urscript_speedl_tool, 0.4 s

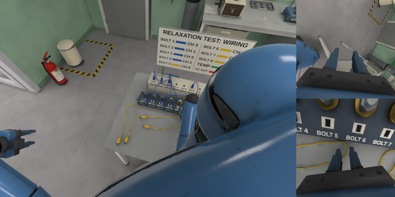R 236 866 406, 0 100 0, 100 0 7, 24. L -522 627 202, 2 86 51, 5 -51 86, 40. Base. Head -36 57. Camera 1750, 0 84 54, 100 0 0

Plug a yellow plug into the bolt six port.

speedl(in_tool([-0.009, -0.027, -0.211, 0.11, 0.06, -0.22]), a=5) # right
rq_move(157) # right
speedl(in_tool([0.000, 0.000, 0.000, 0.00, 0.00, 0.00]), a=5) # left
rq_move(147) # left
set_base([0.000, 0.000, 0.000])
set_head([0.00, 0.00])
